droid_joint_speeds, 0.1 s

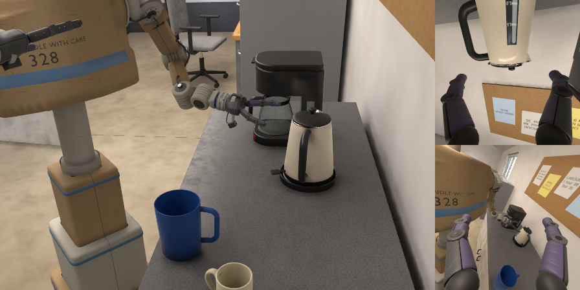R joints 85 39 -58 82 -64 70 121, 346 -100 573, -47 88 -7, 80 46 38, 126, tips 0 -74 146, 0 74 147. L joints -34 33 -13 114 55 -13 -63, 334 522 214, 84 52 -13, -53 85 0, 126, tips 0 82 141, 0 -82 142. Torso joints 726. Camera 1287 -354 784, -73 51 -46, 59 81 -4

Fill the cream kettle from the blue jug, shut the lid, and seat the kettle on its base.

[0.00, 0.00, -0.01, 0.00, 0.00, 0.00, 0.00, 0.00, 0.000, 0.000, 0.000, 0.000, 0.000, 0.000, -0.09, -0.01, -0.01, 0.10, 0.05, 0.03, -0.06, 0.00, 0.000, 0.000, 0.000, 0.000, 0.000, 0.000, 0.000]
